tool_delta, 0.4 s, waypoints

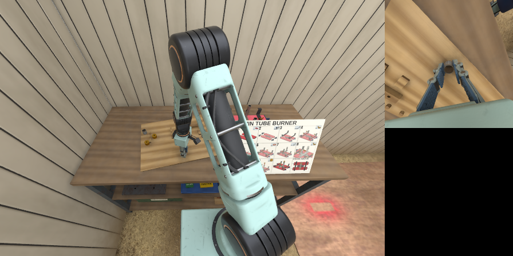R -46 694 429, 0 100 0, -29 0 -96, 25. Base. Head -2 48. Camera 728, 0 75 66, 100 0 0

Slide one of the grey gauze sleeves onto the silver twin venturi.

R504497479500500502495 B500500500
